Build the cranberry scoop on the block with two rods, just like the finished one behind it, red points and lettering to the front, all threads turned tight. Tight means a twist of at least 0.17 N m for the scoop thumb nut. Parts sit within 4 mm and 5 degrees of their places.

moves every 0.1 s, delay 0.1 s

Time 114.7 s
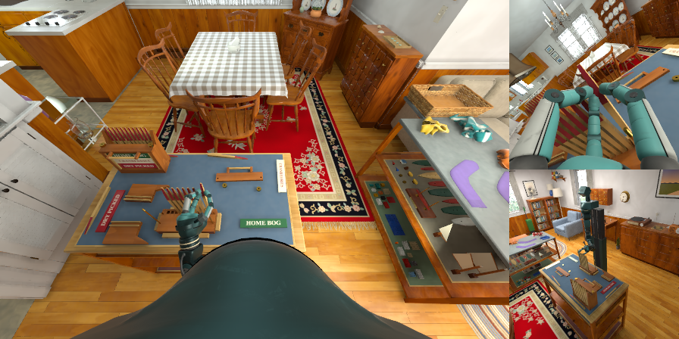C554 R450648329508503600539592494009t500489650i515509653m492505651e509650240

R498508500499500499500
R497509500
R497509500500500498500
R496510500500500498500
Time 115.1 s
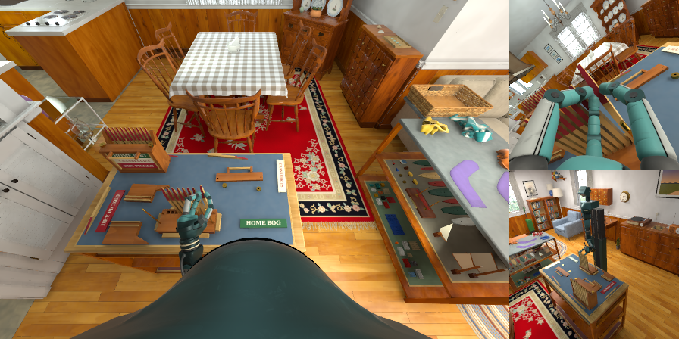C554 R449651329508504600540591493009t500489650i515509653m492505651e508650240

R496510500500500498500
R497506500
hold
R500500500
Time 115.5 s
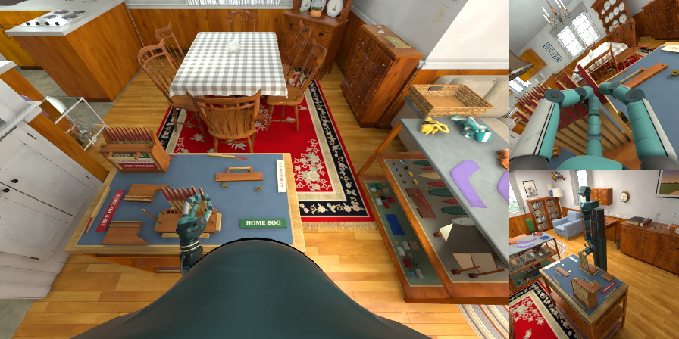C554 R448655329508503600543590494009t500489650i515509653m492505651e507650241

R501500500
hold
R501500500t500500499i490495495m504498497
R501500500t500494502i498499498m496502500
R502500500t500490502i502501499m490506501
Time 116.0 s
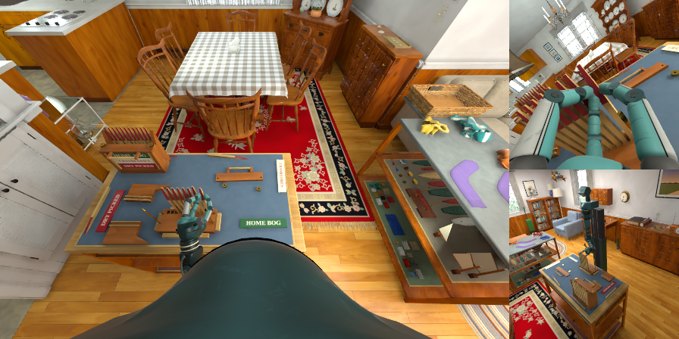C554 R448655329508503600543590494009t500489650i516509653m492505651e507650241

R502500498t500490503i503502499m490506502
R500497491t500492502m490505502
R498491484t500497500i503502500m492505501
R496478480498501503500t500497500i503502500m492504501
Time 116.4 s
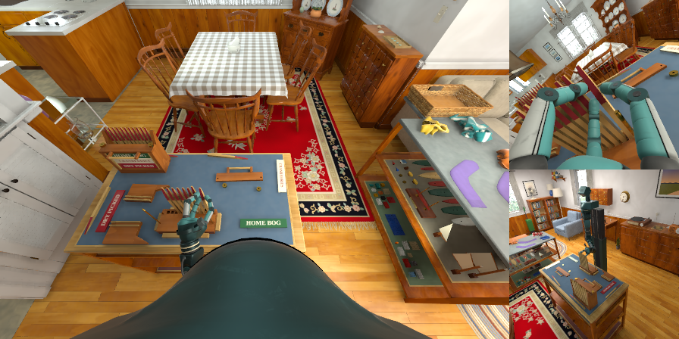C554 R449654326508503600543590494027t500478653i518511652m482511652e509650240

R494465483496503506500m497502500
R493453497494506509500m501500500
R493447514491508511500
R494452533490509511500
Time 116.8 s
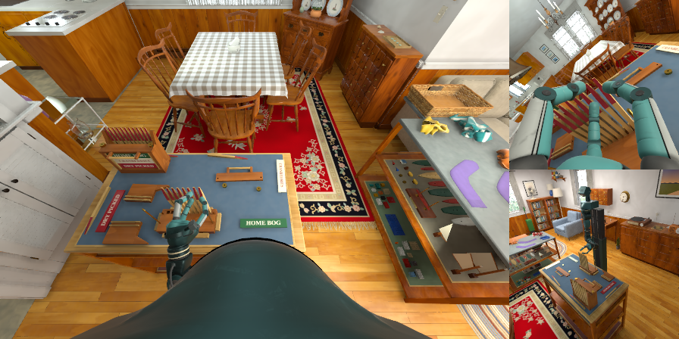C554 R446637323514512598532593484033t500476653i521512652m478513653e504650243

R495463548490509510500
R497473557489508508500
R499480560489507507500
R501484561490506507500
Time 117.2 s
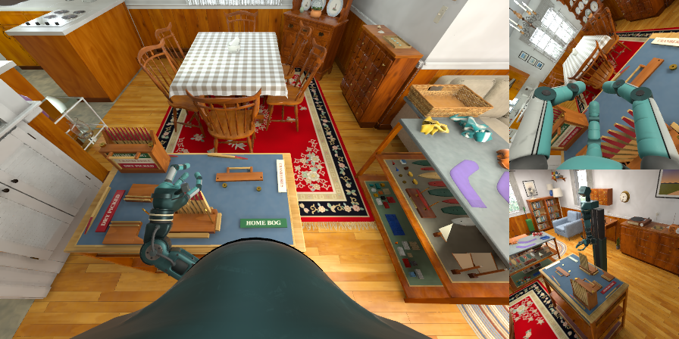C554 R445623343523530592516593466032t500475653i521512652m479512652e484648255

R503486562490505507500
R504487563490504506500
R505488563489503506500
R506488563488502506500
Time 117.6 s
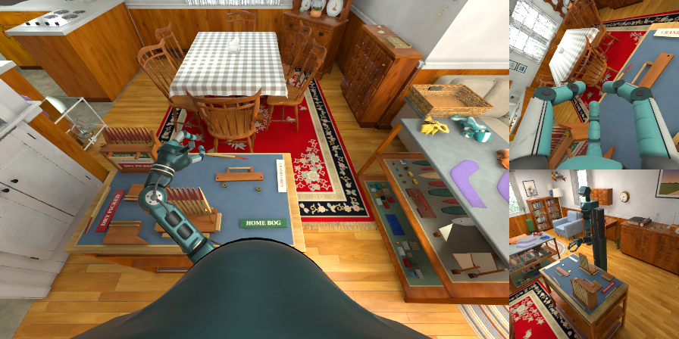C554 R446617370526546585504587451032t500475653i521512652m479512652e470639275

R507487563488501506500
R509487562488500506500
R511487562487500506500
R513486562487499507500
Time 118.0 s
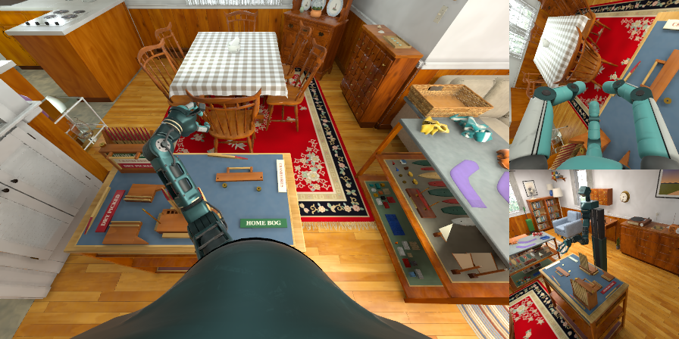C554 R449611396522563575496577436032t500475653i521512652m479512652e466621299

R514485560486498507500
R515485556486496507500
R516485549488496507500
R515489534491497506500
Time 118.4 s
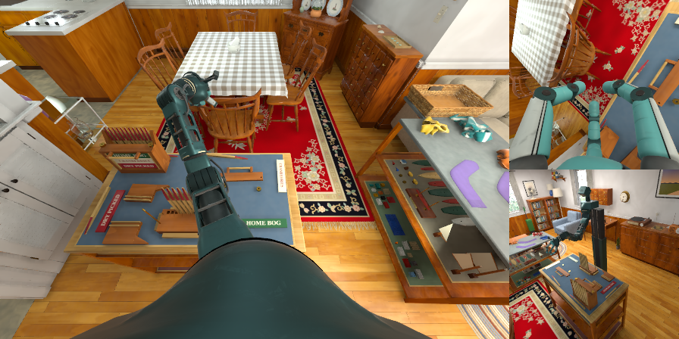C554 R454605421513578561492562422032t500475653i521512652m479512652e470595318

R511493520494498505500
R506498509
hold
hold
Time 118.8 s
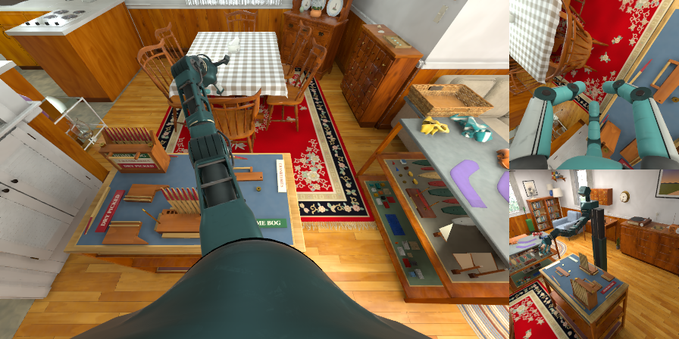C554 R457602429507583555491556417032t500475653i521512652m479512652e472585323

hold
hold
hold
hold
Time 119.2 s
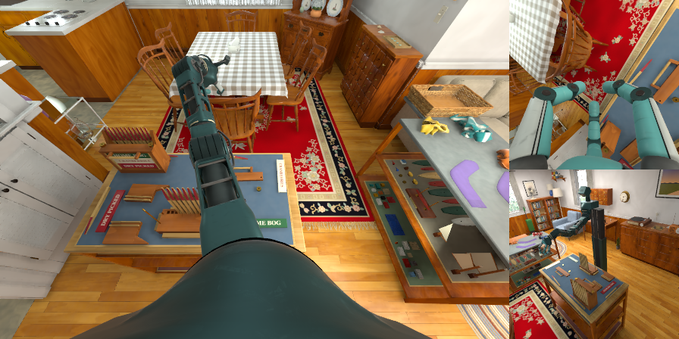C554 R457602429507583555490556418032t500475653i521512652m479512652e472585323

hold
hold
R500501500
R500504500e500504500
R500507500e500508500
